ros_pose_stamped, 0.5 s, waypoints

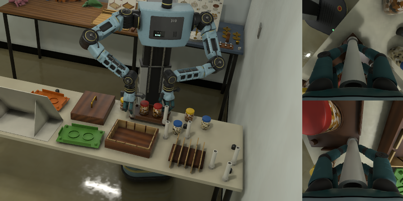R 366 -218 61, 1 2 -100, 95 -32 0, 16, tips 19 -16 130, 19 16 130, -19 7 127, -19 -6 127. L 352 3 61, 0 0 -100, 90 45 0, 17, tips 19 16 131, 19 -16 131, -19 -7 127, -19 6 127. Base. Camera 1971 -401 1247, -81 16 -56, 13 99 9
right_pose: {position: {x: 0.3662, y: -0.2175, z: 0.0610}, orientation: {x: -0.811, y: -0.585, z: -0.008, w: 0.005}}
right_gripper: {position: 0.0158}
right_thumb: {thumb_x: 0.0186, thumb_y: -0.0156, thumb_z: 0.1302}
right_index: {index_x: 0.0186, index_y: 0.0164, index_z: 0.1302}
right_middle: {middle_x: -0.0186, middle_y: 0.0066, middle_z: 0.1270}
right_ring: {ring_x: -0.0186, ring_y: -0.0062, ring_z: 0.1270}
left_pose: {position: {x: 0.3521, y: 0.0027, z: 0.0613}, orientation: {x: 0.527, y: 0.850, z: 0.001, w: 0.001}}
left_gripper: {position: 0.0165}
left_thumb: {thumb_x: 0.0188, thumb_y: 0.0165, thumb_z: 0.1307}
left_index: {index_x: 0.0186, index_y: -0.0163, index_z: 0.1309}
left_middle: {middle_x: -0.0186, middle_y: -0.0070, middle_z: 0.1274}
left_ring: {ring_x: -0.0186, ring_y: 0.0063, ring_z: 0.1274}
base: {forward: 0.0000, left: 0.0000, turn_left: 0.000}

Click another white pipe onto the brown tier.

right_pose: {position: {x: 0.3654, y: -0.2171, z: 0.0519}, orientation: {x: -0.811, y: -0.585, z: -0.010, w: 0.006}}
right_gripper: {position: 0.0156}
right_thumb: {thumb_x: 0.0186, thumb_y: -0.0166, thumb_z: 0.1298}
right_index: {index_x: 0.0186, index_y: 0.0174, index_z: 0.1298}
right_middle: {middle_x: -0.0186, middle_y: 0.0079, middle_z: 0.1271}
right_ring: {ring_x: -0.0186, ring_y: -0.0069, ring_z: 0.1271}
left_pose: {position: {x: 0.3508, y: 0.0029, z: 0.0524}, orientation: {x: 0.527, y: 0.850, z: 0.002, w: 0.001}}
left_gripper: {position: 0.0170}
left_thumb: {thumb_x: 0.0184, thumb_y: 0.0176, thumb_z: 0.1307}
left_index: {index_x: 0.0186, index_y: -0.0177, index_z: 0.1309}
left_middle: {middle_x: -0.0186, middle_y: -0.0085, middle_z: 0.1274}
left_ring: {ring_x: -0.0186, ring_y: 0.0078, ring_z: 0.1274}
base: {forward: 0.0001, left: 0.0000, turn_left: 0.000}
